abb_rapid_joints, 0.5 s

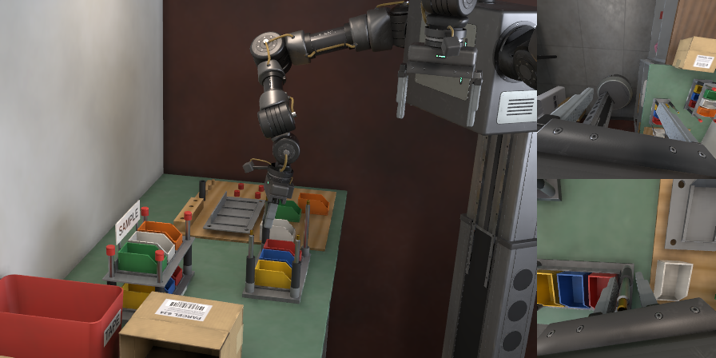R joints 74 32 -120 104 -53 -33 -8, 451 -256 101, 18 -5 -98, -26 -97 0, 32. L joints 152 49 -133 124 -76 35 -156, 400 370 546, 0 0 -100, 76 -65 0, 110. Torso joints 914. Base. Camera 1140 1410 840, -36 -87 -33, -93 37 4
T_ROB_R: MoveAbsJ [74.4,32.5,-120.3,103.9,-53.4,-32.5,-7.6], vmax, fine, tool0;
T_ROB_R: g_MoveTo 31.6;
T_ROB_L: MoveAbsJ [152.3,48.8,-133.4,124.4,-76.4,35.3,-155.7], vmax, fine, tool0;
T_ROB_L: g_MoveTo 110.0;
Set_torso [913.7];
Set_base [0.0,0.0,0.0];

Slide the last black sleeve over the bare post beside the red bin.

T_ROB_R: MoveAbsJ [78.9,33.6,-118.8,109.8,-59.2,-31.1,-2.2], vmax, fine, tool0;
